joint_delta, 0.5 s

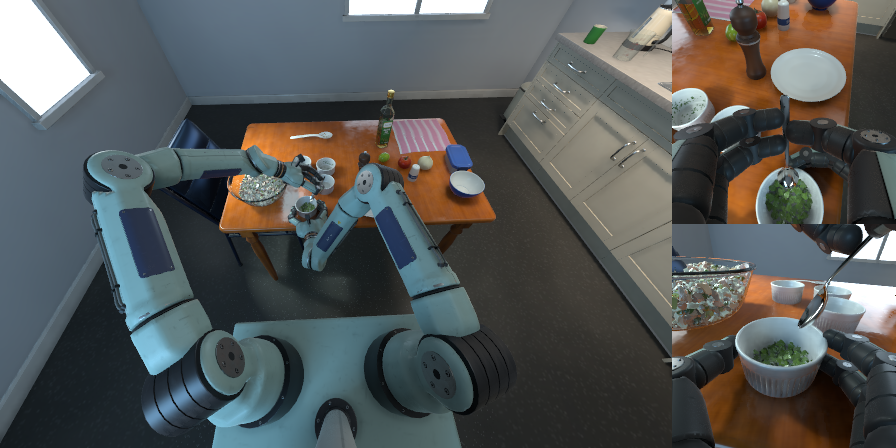R joints -13 85 13 106 48 -108 93, 676 90 782, 97 14 -21, 14 -99 0, 85, tips 0 -57 176, 15 52 178, -15 49 178. L joints 25 58 36 90 -7 30 4, 714 27 891, 24 -74 -63, -94 -34 4, 0, tips 0 13 158, 15 -9 160, -15 -9 160. Torso joints 500. Camera 42 -5 1575, 56 -3 -82, -5 -100 0

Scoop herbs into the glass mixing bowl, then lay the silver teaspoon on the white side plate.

R501500500501499499501486t500510499i500493499m500493499 L590576561521529463353500t500496497i500503498m500502499
